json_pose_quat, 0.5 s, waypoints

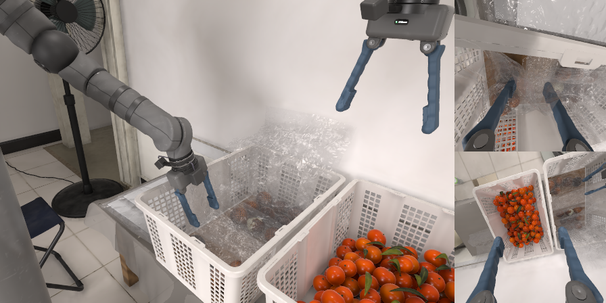R 503 -517 484, 0 0 -100, 11 99 0, 124. L 444 -152 127, 24 -18 -95, 97 -1 25, 62. Camera -20 -623 624, 69 59 -42, 66 -75 3
{"right": {"position": [0.503, -0.517, 0.484], "rotation": [0.000, -0.053, -0.999, 0.000], "gripper": 0.124}, "left": {"position": [0.444, -0.152, 0.127], "rotation": [0.150, 0.709, 0.689, 0.024], "gripper": 0.062}}

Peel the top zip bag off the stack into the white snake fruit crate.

{"left": {"position": [0.431, -0.141, 0.241], "rotation": [0.147, 0.709, 0.689, 0.022], "gripper": 0.102}}
